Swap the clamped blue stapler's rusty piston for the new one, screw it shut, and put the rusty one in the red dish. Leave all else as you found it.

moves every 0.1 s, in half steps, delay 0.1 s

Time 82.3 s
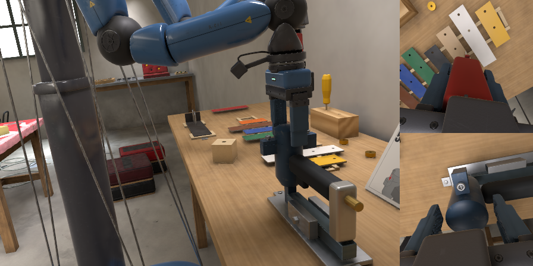C515 R536549398499600500517500401076e459494418 L562518473510599493440500420046e490489512

R497484500
R497460500
R499448499501498496500
R500450497502494491500
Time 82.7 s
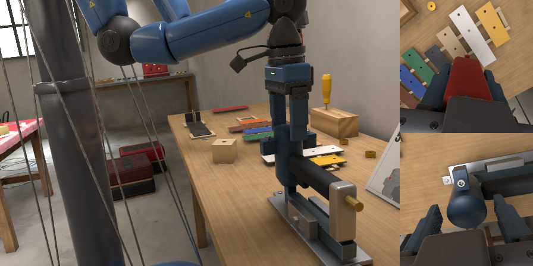C515 R535545398500600500517500401076e459494418 L562518473510599493440500420046e490489512

R497458495503490484500
R497466492504486477500
R497470492508482473500
R497474492510482471500
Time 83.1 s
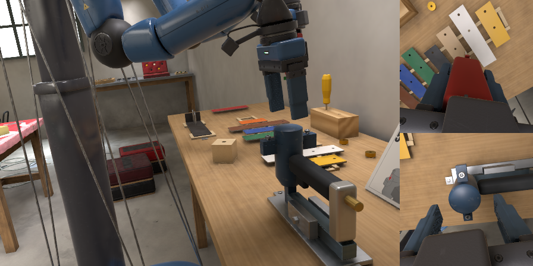C515 R535535396512599503524500403076e454495418 L562518473510599493440500420046e490489512

R497476492510482471500 L494494486
R497478492510482471500 L487490461
R495478493511482472500 L478484437
R495478493511482472500 L471480415
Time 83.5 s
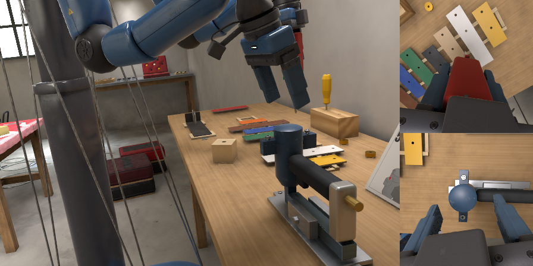C515 R535529395532594513538500407076e446497419 L561517469510599493440500420046e491489510

R497480492514482472500 L466478403
R495480493516480474500 L465476401
R494478495516480474503 L465476401499498501500
R493478496517482475500 L466478403
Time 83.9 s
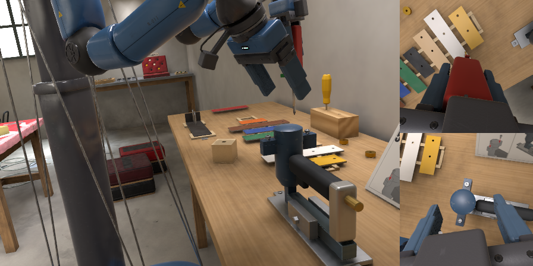C515 R534525393548583529551500414076e442497419 L554513449510599493440501420046e491485500

R493478496517482475500 L466478403
R494476495519482476500 L466476403
R493476493520482478500 L466476403
R491476495520482478500 L466476403
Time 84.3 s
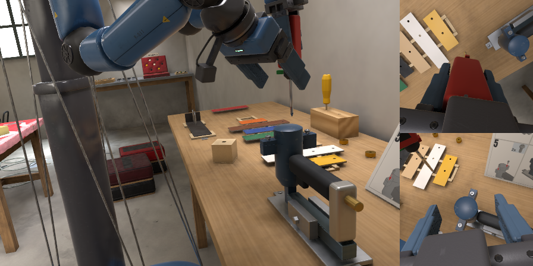C515 R533520392557568547563500422079e441497417 L546508427510599493441500419046e492478488

R491474495520482478500 L466478406
R488474495522480479500 L467478411
R488476495520482480500 L472480426500498500500
R490476496520484483500 L481484446
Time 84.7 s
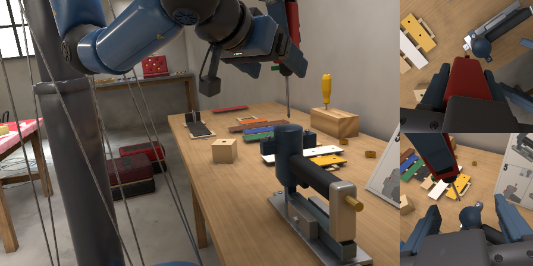C515 R530514391559548565574500432079e444496413 L539504405509599493441500419046e492468474

R491480498518486486500 L488490468
R494484497513488488500
R502494510508492494500 L500496500
R517506529
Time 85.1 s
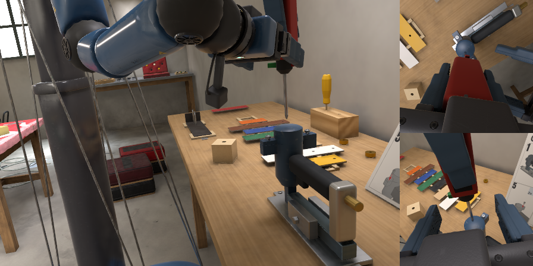C515 R529510389557534575580500440079e446495408 L536502397510599494442500419046e491463468

R529516542
R537518546
R534514534
R526508510
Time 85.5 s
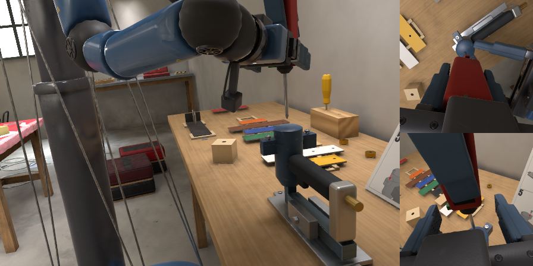C515 R535513397555531578582500442079e447495410 L536502397510599493442500419046e492463468

R519502493
R516498488
R511500491
R505498497
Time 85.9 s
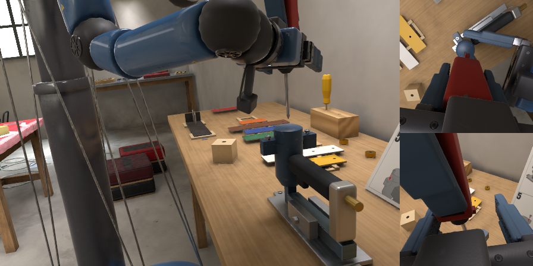C515 R540514398555531578582500442079e450494408 L536502397510599493442500419046e492463468

hold
hold
hold
R484494485
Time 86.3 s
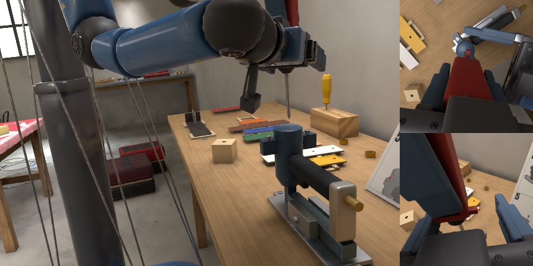C515 R540514397555531578582500442080e451494407 L536502397510599493442500419046e491463468

R464486471
R455482463
R454486461499500501500 L499498504
R456504453492500506500 L499502526
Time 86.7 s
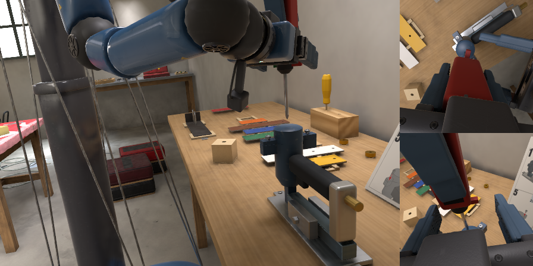C515 R534511392555531577581500442079e449494407 L536502397509599493442500419046e492463468

R460522440484500512500 L497508551
R464534433478500515500 L497514570
R466542430474500517500 L497516578
R470544435474500517500 L497512567
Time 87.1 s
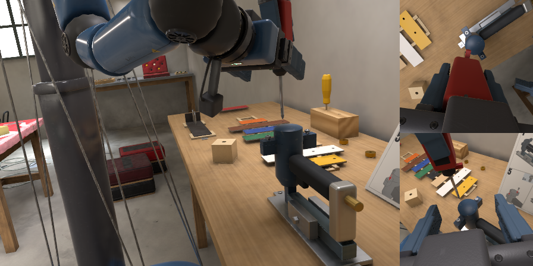C515 R525516379553543573581500441079e449493402 L535504407510599493442500419046e490471476

R474540442477500517500 L497508545
R479532454482500514500 L498502523
R487522467486500509500
R493512483
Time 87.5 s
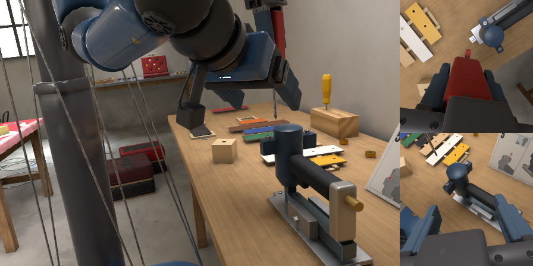C515 R520524366546561564581500442079e450491396 L535507418509599493442500419046e488478483

hold
R499498501 L499498501
hold
hold
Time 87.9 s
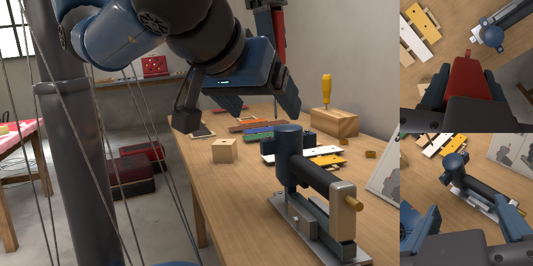C515 R519526364545564562581500441079e451491395 L535507417509599493442500419046e488478483

hold
hold
hold
hold
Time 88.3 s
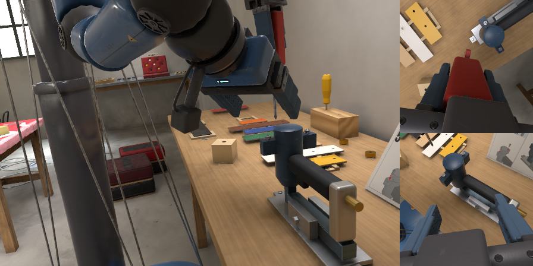C515 R519526364545564562581500441079e451491395 L535507418509599493442500419046e488478483

L499498501
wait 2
L508494485
L518492465
L528490447
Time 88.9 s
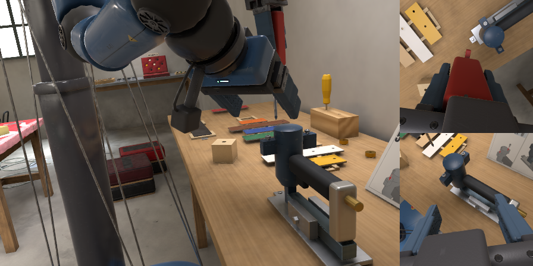C515 R519526364545564562581500441079e451491395 L536507416509599493442500419046e488477482

L533488439
L534490441
L530494449
L519504466
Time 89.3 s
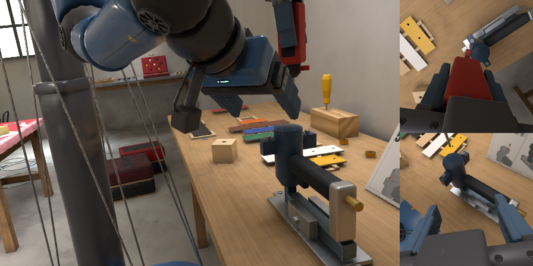C515 R519526364545564562581500441079e451491395 L543505404509599494442500419046e494465472

R499498501 L508510483
L501508496
L500500500
hold
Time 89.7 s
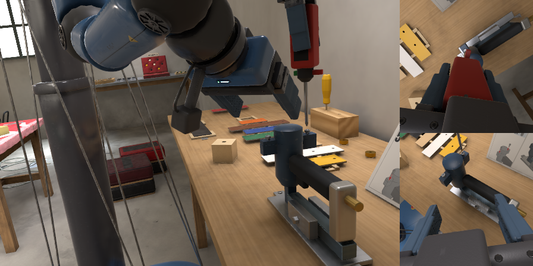C515 R519526364545564562581500441079e451491395 L546507399509599493442500419046e496460469

hold
L500500500
L500506500
L500514500
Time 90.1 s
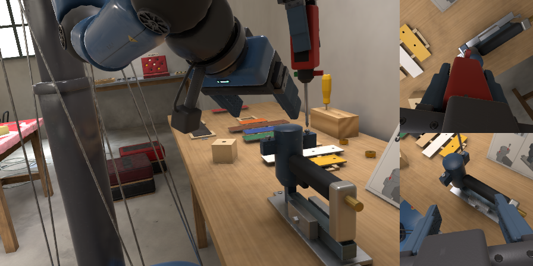C515 R519526364545564562581500441079e451491395 L546508399509599493442500419046e497460469

L500526500
L500526500
hold
L500520500
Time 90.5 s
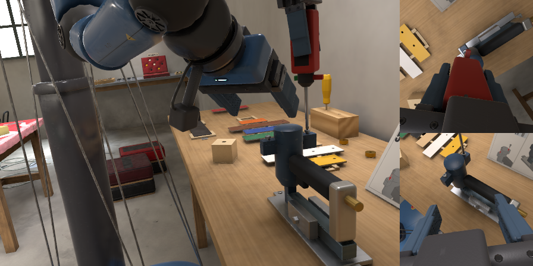C515 R518525364545564562581499441079e451491395 L546510399510599493442500419046e497459468

L503518500
hold
L500516500
L499514501
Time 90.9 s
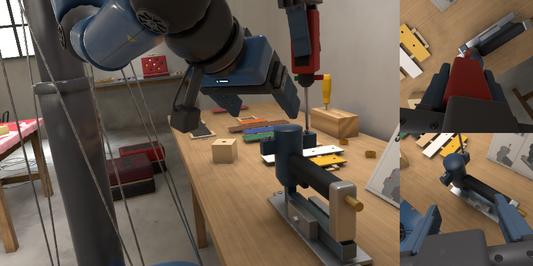C515 R518526364545564562581500441079e451491395 L546510398509599494442500419046e497459468

hold
hold
hold
L500514500
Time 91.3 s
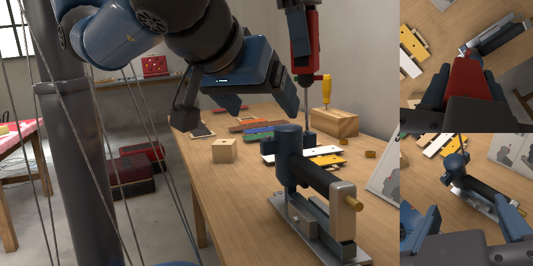C515 R518526364545564562581500441079e451491395 L546510399510599493442500419046e497460469

hold
hold
L500514500
hold
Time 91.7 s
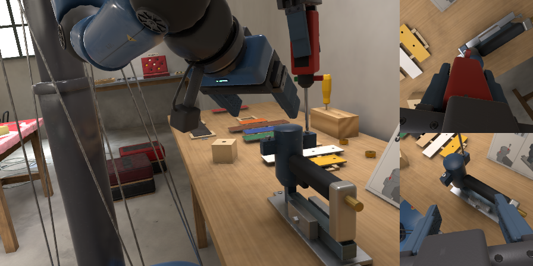C515 R518526364545564562581500441079e451491395 L546510398510599494442500419046e497460468

L501514501
hold
L500516500
hold
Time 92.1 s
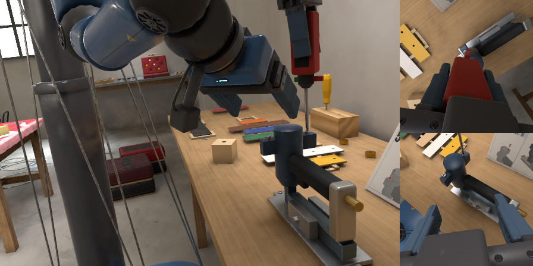C515 R518526364545564562581500441079e451491395 L546510398509599493442500419046e497459469

hold
hold
hold
hold
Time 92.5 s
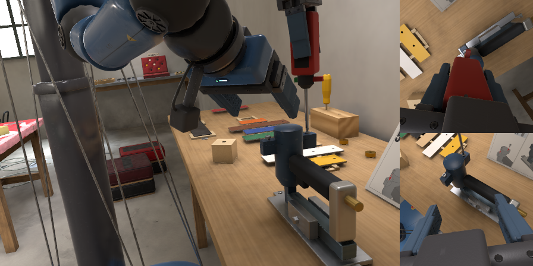C515 R518526364545564562581500441079e451491395 L546510398510599494442500419046e497459468

hold
hold
hold
hold
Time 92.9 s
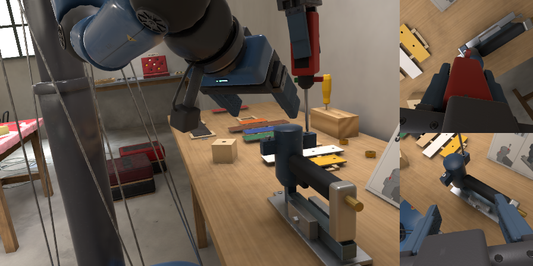C515 R518526364545564562581500441079e451491395 L546511398509599494442500419046e497459468

hold
hold
hold
L500514500
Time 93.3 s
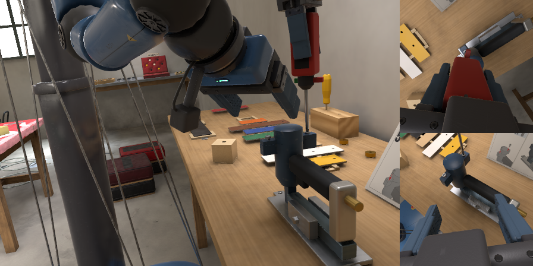C515 R518526364545564562581500441079e451491395 L546511398510599494442500418046e497460469

hold
hold
hold
L500514500
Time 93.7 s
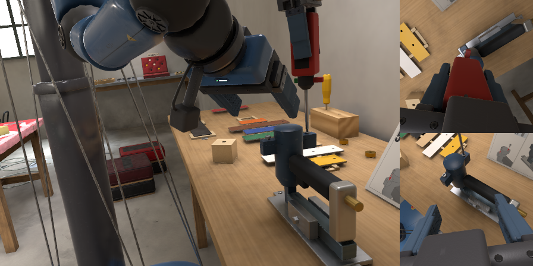C515 R518525364545564562581500441079e451491395 L546511399510599494444500417046e497459469

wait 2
L500512500500502500500
L500510500500498500500
L500508500500496500500
L499500501
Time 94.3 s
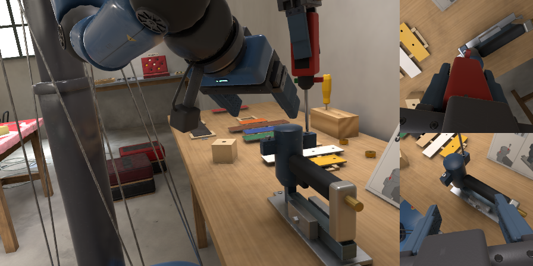C515 R518526364545564562581500441079e451491395 L546511398510599494444500417046e497459468

L499482501
L497462500499504501500
L486452498500506500500
L469464499500506500500
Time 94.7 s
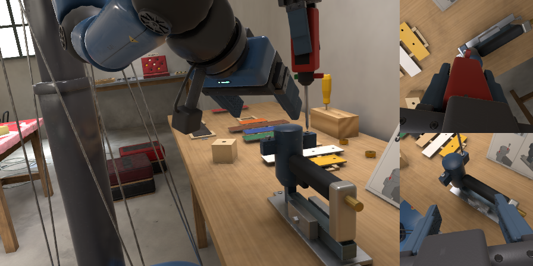C515 R519526363545564562581500441079e451491395 L546507398509599493444500417046e497460469

L442478493
L424490489
L427504488
L441512490
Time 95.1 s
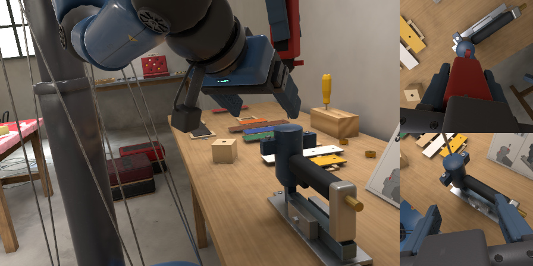C515 R519526364545564562581500441079e451491395 L534502397509599493442500419046e491464468

L466520496500500500500
L489524501
L499518501
hold
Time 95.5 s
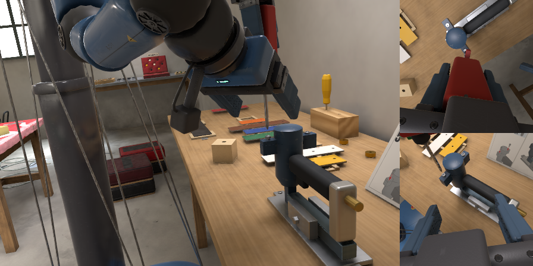C515 R518526364545564562581500441079e451491395 L526506395510599493442500419046e486467469

hold
hold
hold
L499502501
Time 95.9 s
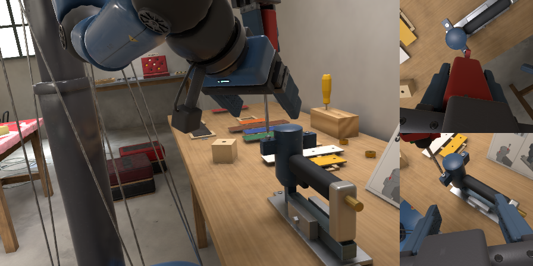C515 R519526364545564562581500441079e451491395 L526508395509599493442500419046e486467470

L499510501
L499520501
L500524500
L499526501
